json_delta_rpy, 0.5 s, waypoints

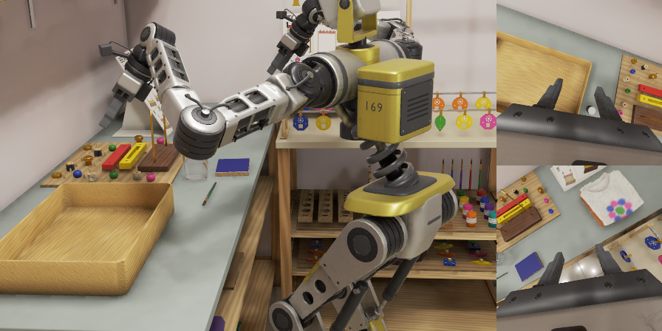R 457 -178 235, 56 19 -81, 32 -95 0, 60. L 354 500 235, 43 40 -81, 68 -73 0, 61. Base. Camera -902 1346 591, 67 -68 -31, -72 -69 -4

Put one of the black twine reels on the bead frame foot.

{"right": {"position": {"x": 0.0, "y": 0.1, "z": 0.0}, "rotation": {"roll": -0.1, "pitch": 0.0, "yaw": 0.0}}, "left": {"position": {"x": -0.6, "y": 0.0, "z": 0.1}, "rotation": {"roll": 0.0, "pitch": -0.1, "yaw": -0.1}}, "base": {"forward": 0.0, "left": 0.0, "turn_left": -14.4}}
